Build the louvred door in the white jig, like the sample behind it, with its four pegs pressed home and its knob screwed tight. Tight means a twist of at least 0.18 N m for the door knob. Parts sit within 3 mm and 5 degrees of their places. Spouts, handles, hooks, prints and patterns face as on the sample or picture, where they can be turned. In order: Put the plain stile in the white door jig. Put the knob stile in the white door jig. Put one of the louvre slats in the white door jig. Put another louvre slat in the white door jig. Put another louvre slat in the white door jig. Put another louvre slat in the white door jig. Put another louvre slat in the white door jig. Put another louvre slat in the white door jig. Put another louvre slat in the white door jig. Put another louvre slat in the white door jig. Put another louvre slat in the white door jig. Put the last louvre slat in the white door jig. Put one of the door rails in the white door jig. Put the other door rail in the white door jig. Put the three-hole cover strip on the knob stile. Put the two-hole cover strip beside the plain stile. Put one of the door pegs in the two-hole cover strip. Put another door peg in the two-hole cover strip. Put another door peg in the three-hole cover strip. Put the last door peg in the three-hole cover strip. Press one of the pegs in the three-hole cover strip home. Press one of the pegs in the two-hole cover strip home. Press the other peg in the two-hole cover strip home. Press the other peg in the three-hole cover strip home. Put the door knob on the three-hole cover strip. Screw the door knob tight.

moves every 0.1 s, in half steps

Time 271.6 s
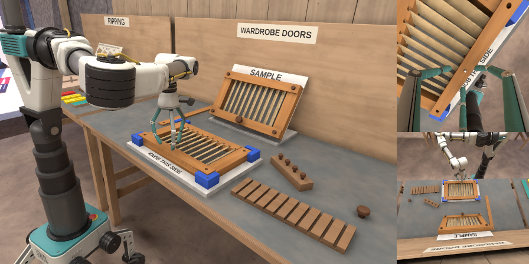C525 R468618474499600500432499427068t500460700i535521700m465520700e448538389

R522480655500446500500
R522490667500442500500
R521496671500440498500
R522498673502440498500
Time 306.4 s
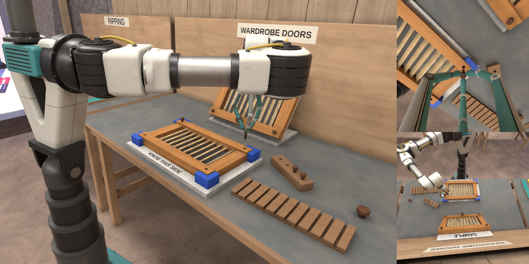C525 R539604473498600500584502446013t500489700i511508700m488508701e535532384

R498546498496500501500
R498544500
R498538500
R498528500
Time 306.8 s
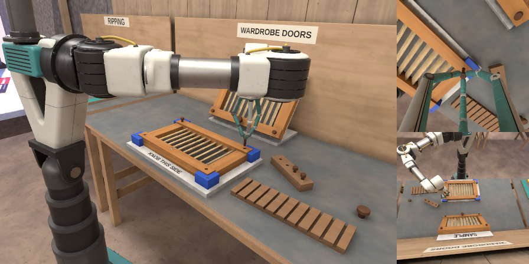C525 R539612473498600498584501446013t500489700i511508700m488508701e535534385

R498520498
R497516496
R497516496
R498518498
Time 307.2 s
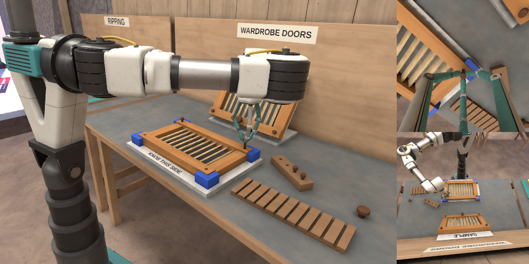C525 R539615473498600498584501446013t500489700i511508700m488508701e535535385

R498520498
R496522499
R496516499
R498512498498500498500
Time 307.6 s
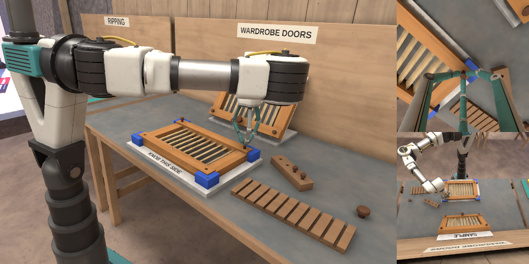C525 R539618473498600499584501446013t500489700i511508700m488508701e535536386

hold
hold
R498502498
hold
Rt500504499i497497499m504497499
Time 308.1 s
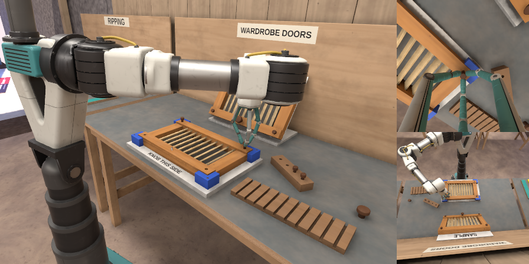C525 R539619473498600498584500446013t500489700i511508700m488508701e535536386

Rt500499500i500500501m500500501
R498494498i501500500m499500500
R498482498t500498500i501501500m499501500
R508466490t500498500i502501499m498501499
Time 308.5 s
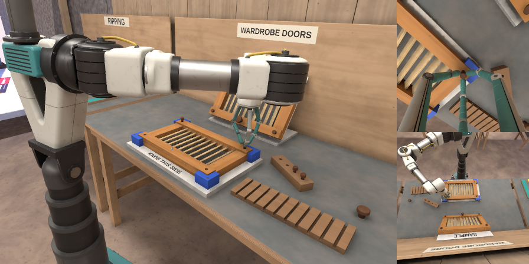C525 R539619473498600498584500446017t500487700i512509700m487508701e535536386

R529456473t500498500m497502500
R561464449502500500500t500492499i506503499m494503499
R593482426t500494499i504502500m496501499
R615498407i503501500m498500499
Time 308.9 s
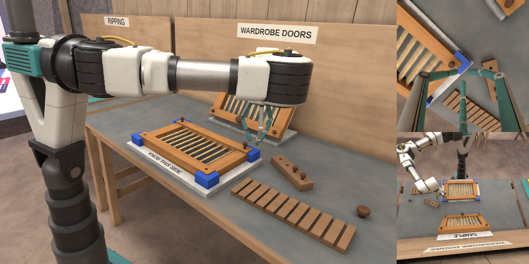C525 R550613465498600499584501446029t500479700i517511699m482511700e535535380

R628508398502500498500
R628512398i500499500
R622514401501498496500
R603520415
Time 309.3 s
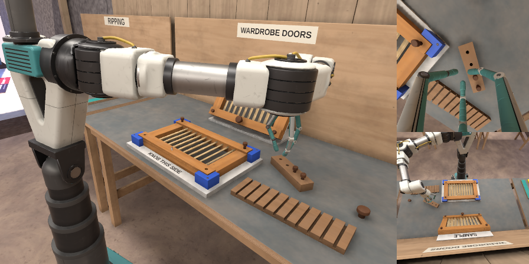C525 R568615451499600499584501446029t500479699i518510700m482510700e533535370

R573526438
R541526463502500498500
R519516484
hold
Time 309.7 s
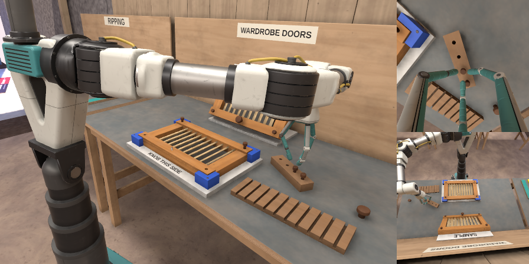C525 R579620443500600500584500446029t500479699i518510700m482510700e532536367

hold
hold
hold
R496512501
R496524501e504500509
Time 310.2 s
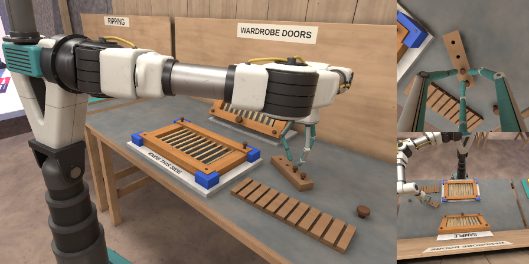C525 R579620443500600500584500446029t500479699i518510700m482510700e532536367

R496536501
R496536501
R496526499
hold
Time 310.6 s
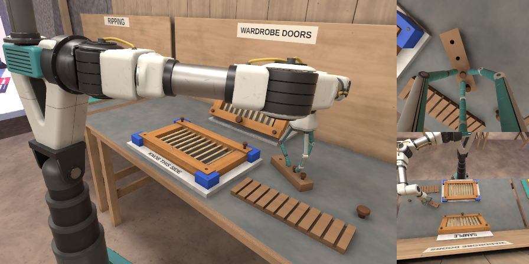C525 R579626443500600500584500446029t500479699i518510700m482510700e532536368

hold
hold
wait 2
Rt500503502i496498501m504498501
Rt500504501i495497500m506497500
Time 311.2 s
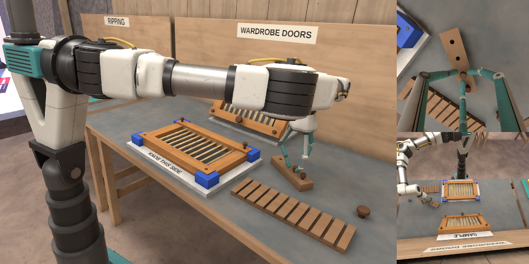C525 R579627443500600500584500446025t500481701i516509700m484510700e532537368

Rt500505500i494496499m506496499
Rt500508499i493496499m507496499
Rt500507499i494496499m507496499
Rt500507499i494496499
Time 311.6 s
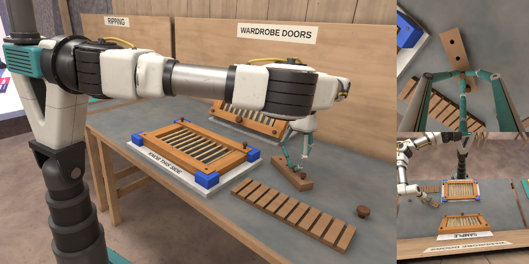C525 R579627443500600500584500446014t500486701i511507700m489507700e532537368

Rt500508498i493495498m507495498
Rt500509498
Rt500511497
hold
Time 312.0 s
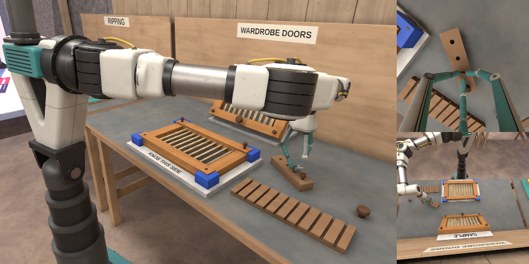C525 R579627443500600500584500446013t500488701i511507700m489507700e532537368

hold
R498478500
R498456500
R498426500
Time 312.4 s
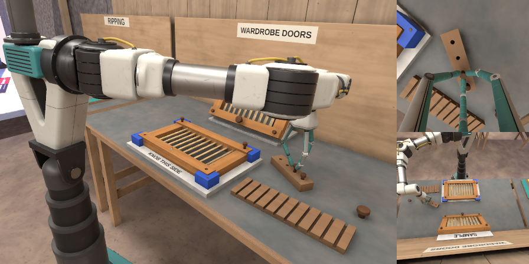C525 R579624443500600500584500446013t500488701i511508700m489508701e532536368

R494406501
R475394509
R451398520
R416422536498500500500
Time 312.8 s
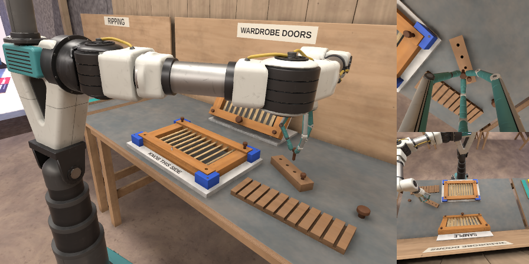C525 R575608445500600501584500446013t500488701i511508700m489508701e532533366

R383452549
R363476559
R352490564
R348496564e508498529
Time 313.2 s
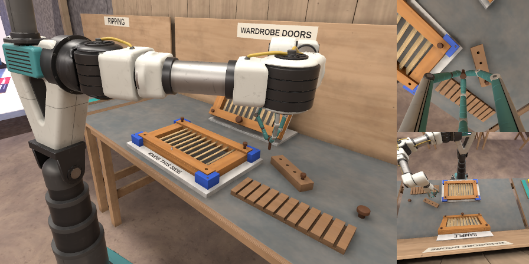C525 R553604454501600500584499446013t500488701i511508700m489508701e532533367

R346496565e511494534
R348498564e512492549
R348498564
R348496564
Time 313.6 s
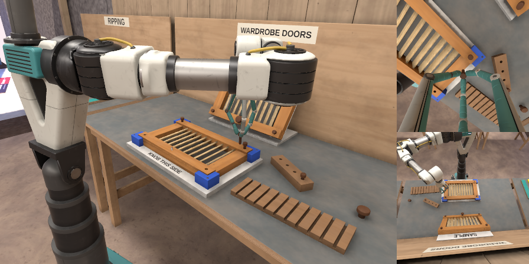C525 R529604464501600500584499446013t500488701i511508700m489508701e534532375

R348498564
R348498564
R348498566e509494600
R348498564
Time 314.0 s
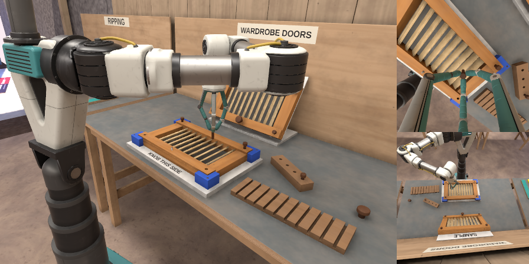C525 R505604475500600499584499446013t500488701i511508700m489508701e536531390

R348496564
R348498564500500502500
R348498564e481498635
R348498564e472496639
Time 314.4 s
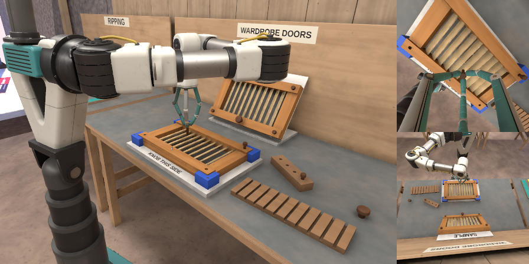C525 R480604485500600499584500446013t500488701i511508700m489508701e534530413

R348498564e462494641
R348496564
R350498564
R355498561502500502500
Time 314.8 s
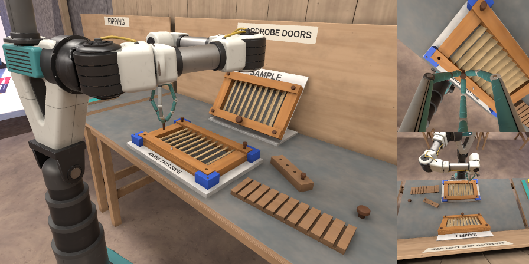C525 R456604496500600499584500446013t500488701i511508700m489508701e526529437

R365498557
R389498546
R415498534
R449498519
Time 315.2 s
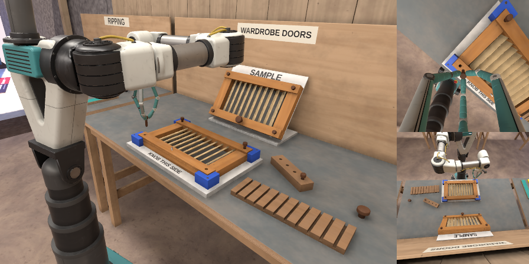C525 R439604503500600500584500446013t500488701i511508700m489508701e515530455

hold
hold
hold
hold
hold
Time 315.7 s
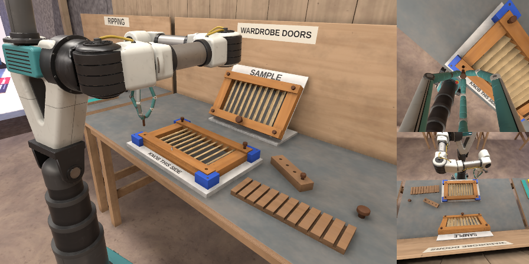C525 R437604504499600500584501446013t500488701i511508700m489508701e513530457

hold
R498500498
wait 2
R498516500
R498532500
R498546500e504522497
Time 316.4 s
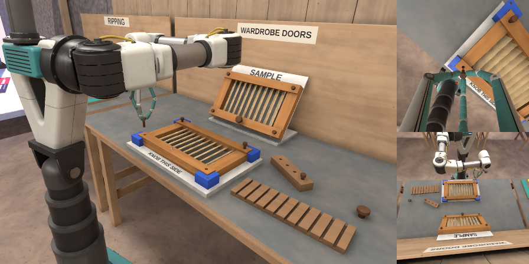C525 R437605504499600500584501446013t500488701i511508700m489508701e513531457

R498546500e504522497
R498538500500500500500e505518495
R498528498
R498522500
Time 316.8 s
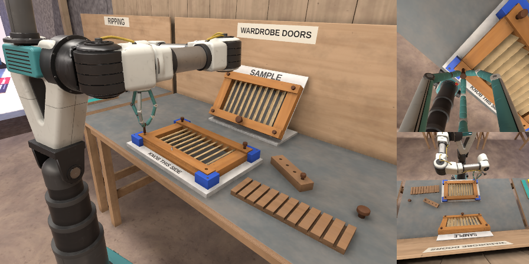C525 R437613504499600500584501446013t500488701i511508700m489508701e513534457

R498518500
R498518500
R496520501
R496522499
